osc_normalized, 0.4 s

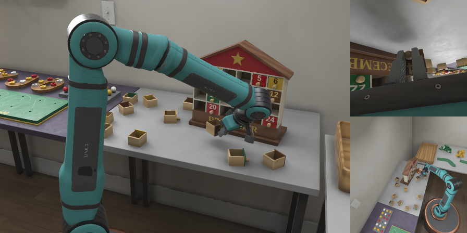R 556 -240 66, 27 60 -75, -91 41 0, 13. Base. Camera -515 -685 671, 77 47 -43, 52 -85 1

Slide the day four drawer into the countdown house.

[0.036, -0.047, 0.469, 0.013, 0.002, -0.778, 0.84, 0.000, 0.000, 0.000]
